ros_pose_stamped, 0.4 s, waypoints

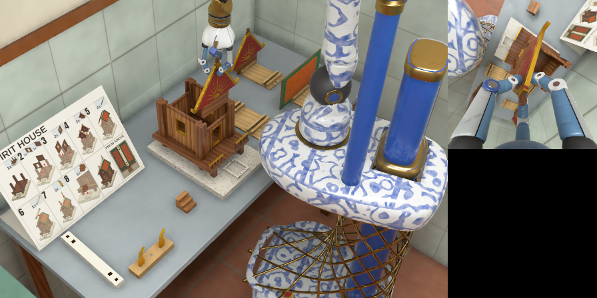R 377 31 370, 1 8 -100, 96 -27 -1, 12, tips 0 -8 147, 13 10 148, -14 10 148. Base. Camera -162 1260 1408, 27 -65 -71, -92 -39 0
pose: {position: {x: 0.3772, y: 0.0306, z: 0.3698}, orientation: {x: -0.797, y: -0.603, z: -0.030, w: 0.028}}
gripper: {position: 0.0117}
thumb: {thumb_x: 0.0000, thumb_y: -0.0082, thumb_z: 0.1465}
index: {index_x: 0.0133, index_y: 0.0099, index_z: 0.1477}
middle: {middle_x: -0.0135, middle_y: 0.0100, middle_z: 0.1480}
base: {forward: 0.0000, left: 0.0000, turn_left: 0.000}

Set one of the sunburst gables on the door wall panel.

pose: {position: {x: 0.3757, y: 0.0319, z: 0.3620}, orientation: {x: -0.807, y: -0.589, z: -0.028, w: 0.015}}
gripper: {position: 0.0000}
thumb: {thumb_x: 0.0000, thumb_y: 0.0077, thumb_z: 0.1377}
index: {index_x: 0.0055, index_y: -0.0054, index_z: 0.1409}
middle: {middle_x: -0.0056, middle_y: -0.0052, middle_z: 0.1412}
base: {forward: 0.0001, left: 0.0000, turn_left: 0.000}
